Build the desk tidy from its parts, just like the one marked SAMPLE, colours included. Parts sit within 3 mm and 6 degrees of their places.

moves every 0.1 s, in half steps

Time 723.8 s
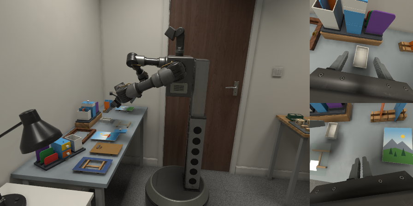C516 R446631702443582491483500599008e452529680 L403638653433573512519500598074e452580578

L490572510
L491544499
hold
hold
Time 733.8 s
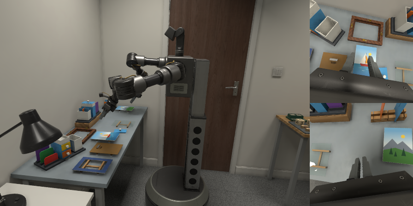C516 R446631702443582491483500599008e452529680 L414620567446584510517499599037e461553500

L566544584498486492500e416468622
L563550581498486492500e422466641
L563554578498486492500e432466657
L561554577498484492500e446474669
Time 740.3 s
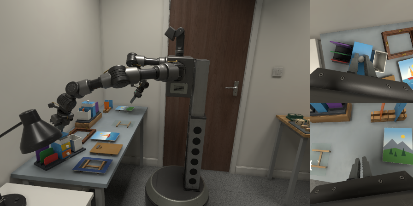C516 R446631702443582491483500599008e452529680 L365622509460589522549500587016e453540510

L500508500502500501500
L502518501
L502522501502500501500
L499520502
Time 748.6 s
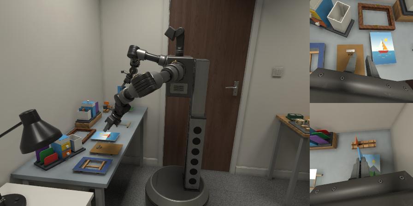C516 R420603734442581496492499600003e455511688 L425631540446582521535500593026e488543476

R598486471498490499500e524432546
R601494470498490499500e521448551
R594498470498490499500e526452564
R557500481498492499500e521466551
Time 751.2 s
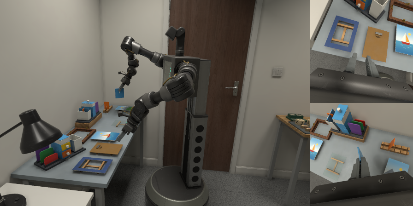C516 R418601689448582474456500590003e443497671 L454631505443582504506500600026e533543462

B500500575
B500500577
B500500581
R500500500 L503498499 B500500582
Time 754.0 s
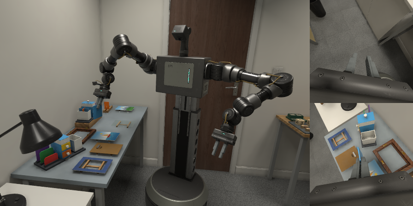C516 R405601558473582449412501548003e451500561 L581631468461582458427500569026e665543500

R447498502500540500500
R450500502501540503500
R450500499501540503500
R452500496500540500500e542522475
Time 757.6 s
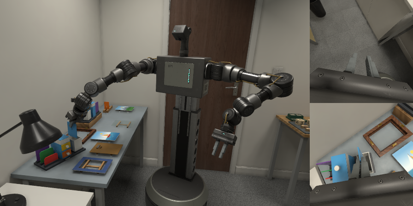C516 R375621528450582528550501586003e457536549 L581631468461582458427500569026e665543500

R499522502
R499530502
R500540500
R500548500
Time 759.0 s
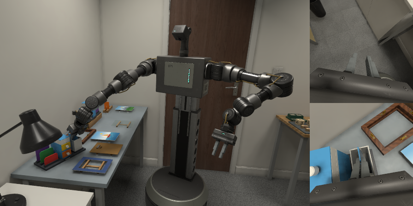C516 R375641529450582529550501586003e453552553 L581631468461582458427500569026e665543500

hold
hold
hold
R502496501
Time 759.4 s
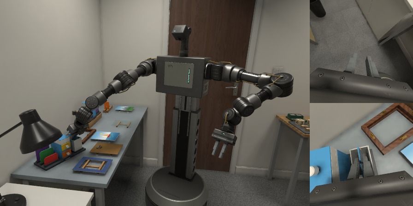C516 R375641529450582529550501586013e453552553 L581631468461582458427500569026e665543500

R508478496
R516458491
R518448491
R517450493
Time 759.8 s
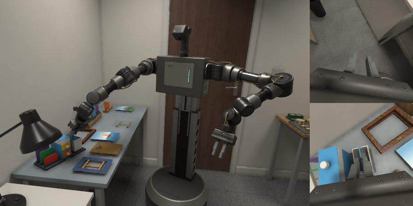C516 R378632527450582528550501586013e457546550 L581631468461582458427500569026e665543500

R511468495
hold
hold
R498502499
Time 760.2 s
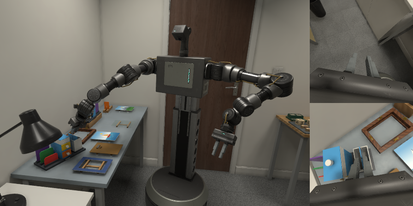C516 R379629526450582529550501586013e459542549 L581631468461582458427500569026e665543500

hold
hold
hold
hold
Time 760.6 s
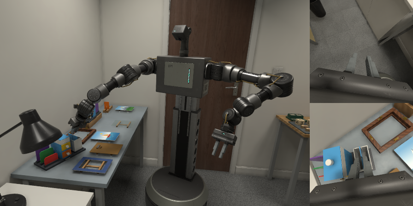C516 R379629526450582529550501586013e459542549 L581631468461582458427500569026e665543500

R501492547499496497507
R505484594499492497500
R509478613498492499500
R510482609498494499500e540476489
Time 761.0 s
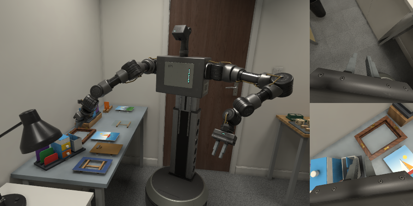C516 R380626545450583525546501589020e466535546 L581631468461582458427500569026e665543500

R507490609499494497500
R506498611499494497500
R506500614499494497500
R506500614501492498500
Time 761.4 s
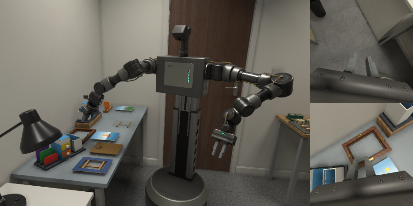C516 R382626569450584522541501591020e469533546 L581631468461582458427500569026e665543501

R507500612501492498500
R507500612499494497500e463498511
R507500612499494497500e454496514
R507500612499494497500e443504519
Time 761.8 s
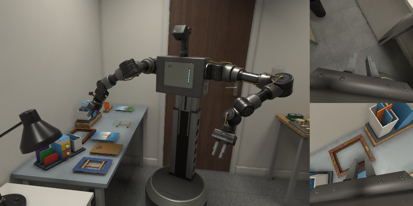C516 R383625593450584519536501593020e462533548 L581631468461582458427500569026e665543501

R506500611499492497500e433502526
R507502612499492497500e419502536
R506500611499494497500
R507502612501494498500
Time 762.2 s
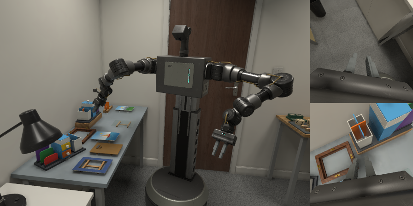C516 R385626617451585516531500595020e445534555 L581631468461582458427500569026e665543500

R506500611499492497500
R507500612499492497500
R507500612499492497500e380478616
R507500612499492497500e385474637
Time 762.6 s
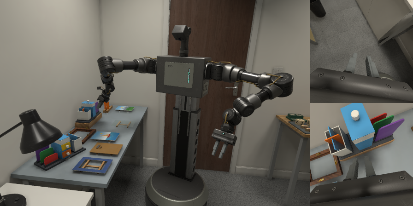C516 R386626641451586513525500597020e422532575 L581631468461582458427500569026e665543501

R507500612499492497500e396474654
R508500611499492497500e414476662
R507500612499492497500e431480669
R508500611499492497500
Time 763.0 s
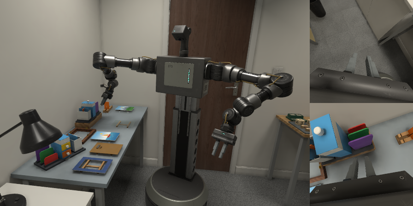C516 R388626666452587510520500598020e402527609 L581631468461582458427500569026e665543501

R510500612499492497500
R508500611501492498500
R507500612501492498500
R507500612499492497500
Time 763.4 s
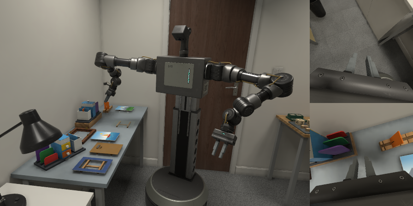C516 R390626690453588507514500599020e398528639 L581631468461582458427500569026e665543501

R506498611498492499500e510506619
R506500611500494500500e517504612
R509500613501494498500e522514605
R508502608499492497500e525522593
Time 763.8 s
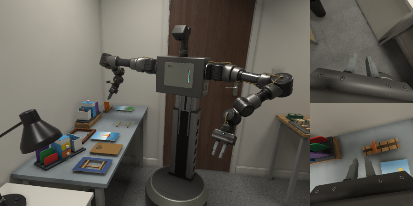C516 R391626714455589504509500600020e401531663 L581631468461582458427500569026e665543501

R500512588501494498500e525520580
R493524563500496500500
R493516534
hold
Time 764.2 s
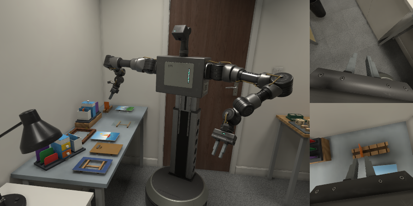C516 R391629726455589502506501600020e406535676 L581631468461582458427500569026e665543500

R498498499
hold
hold
hold
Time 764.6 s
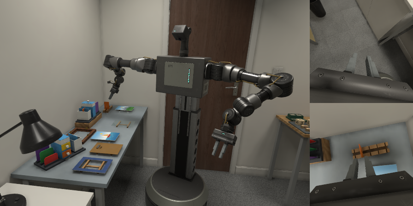C516 R391629726455589503506500600020e406535676 L581631468461582458427500569026e665543500

R486530500
R473558501
R473556501
R483538500
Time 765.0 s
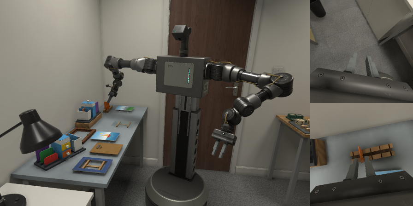C516 R386639726455589502506501600020e407537679 L581631468461582458427500569026e665543500

R491518499
hold
hold
R502498501500500500481
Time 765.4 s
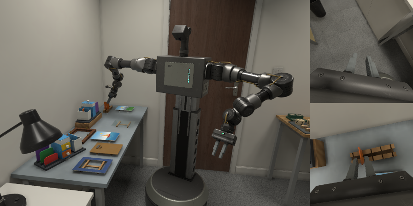C516 R385640726455589503506500600020e407537680 L581631468461582458427500569026e665543500

hold
hold
R500500500
R500496500
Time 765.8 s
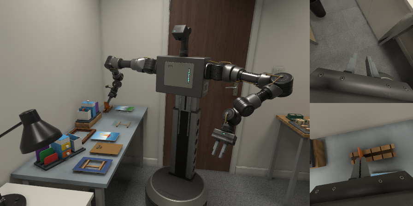C516 R385640726455589502506500600002e407537680 L581631468461582458427500569026e665543500

R500474500
R500454500
R498464499
hold
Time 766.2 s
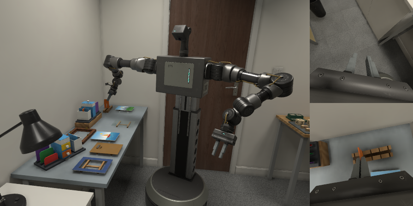C516 R385634726455589503506500600002e406535677 L581631468461582458427500569026e665543500

hold
hold
R500454500
R500404500
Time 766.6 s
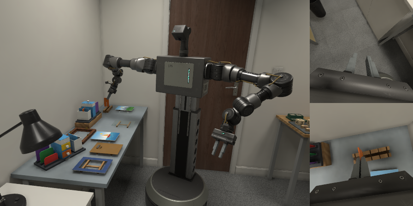C516 R385627726455589503506500600002e405534675 L581631468461582458427500569026e665543500

R501386498e490466469
R502388497e497458483
R501394496e502440487
R499404494498498499500e506428487
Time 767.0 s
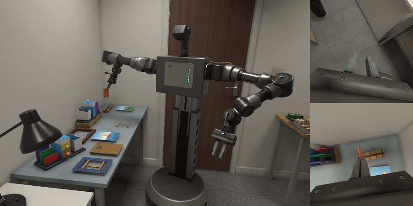C516 R385604725455589502506500600002e404525669 L581631468461582458427500569026e665543501

R497410476498496499500e511412481
R498412450500492500500e515398461
R499428424502488501500e519392445
R497456403500484500500e525398439
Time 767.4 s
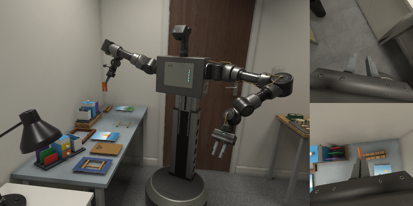C516 R385587713454589499499500600002e407504662 L581631468461582458427500569026e665543500

R496480390498482499500e529406437
R495494387498480499500e524428437
R495498385499480497500e514454427
R495500385501480498500e507474420
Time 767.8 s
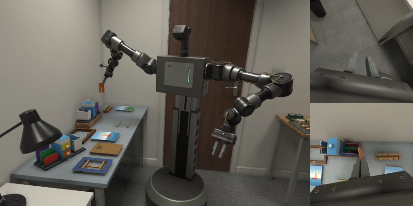C516 R384585688455589493485500599002e412488647 L581631468461582458427500569026e665543500

R495500385500482500500
R495500385498482499500
R495500385498482499500
R497500388500482500500
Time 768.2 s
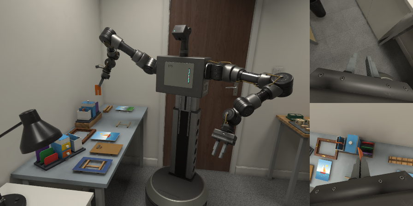C516 R383586663457589487471500596002e414485628 L581631468461582458427500569026e665543500

R497498388500480500500
R495498387498480499500
R495500385498482499500
R497500386500482500500e537498416
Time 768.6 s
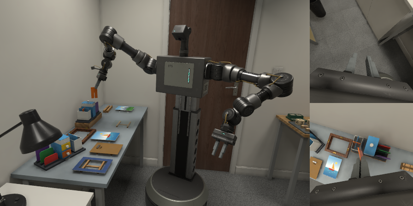C516 R382586638460590481458500591002e419484609 L581631468461582458427500569026e665543500

R497498386500480500500
R495498387500480500500
R497500388500482500500
R495500387499482502500
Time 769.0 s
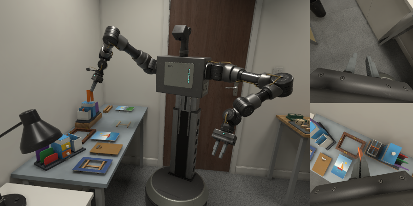C516 R381586614463590476446500584002e428486590 L581631468461582458427500569026e665543500

R495498387497482501500e545522424
R497498388498482499500
R497500388500482500500
R497498388500482500500
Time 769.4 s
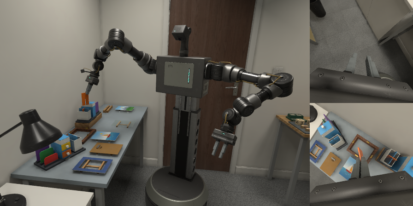C516 R380586589467590471435500576002e439491575 L581631468461582458427500569026e665543500

R497498386500480500500
R497500388499480502500
R497500388499482502500e533514470
R495498387500482500500
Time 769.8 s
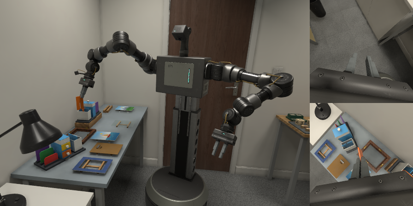C516 R379586564471590467424500566002e447495566 L581631468461582458427500569026e665543500

R495498387500482500500
R495502387499482502500
R496516393499482502500
R496536400499482502500
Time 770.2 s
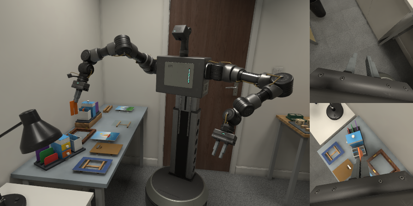C516 R379588540476590463416500555002e451500561 L581631468461582458427500569026e665543500

R497564420498486499500
R497590449498492499500
R496596478e481562489
R499588494499498502500
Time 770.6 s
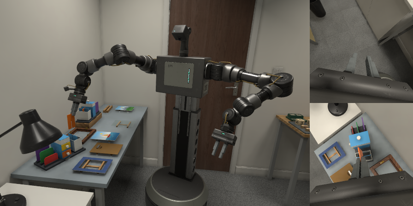C516 R378606530478590461413501550002e448513557 L581631468461582458427500569026e665543501

R501560503
hold
R501504503
hold
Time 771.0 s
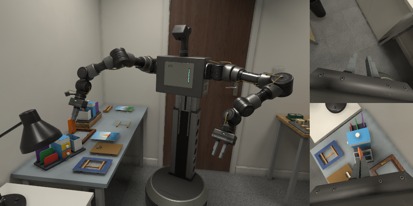C516 R378612530478590461413500549002e447519556 L581631468461582458427500569026e665543500

hold
hold
R497506501
R498514499501500498500
R498520499
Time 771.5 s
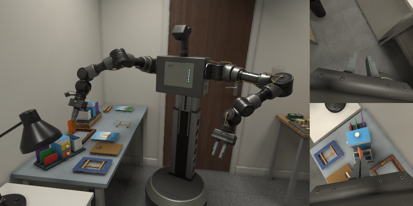C516 R378613530478590461413500549002e446520557 L581631468461582458427500569026e665543500

R499522502
R499530502
R500538500
R502546501
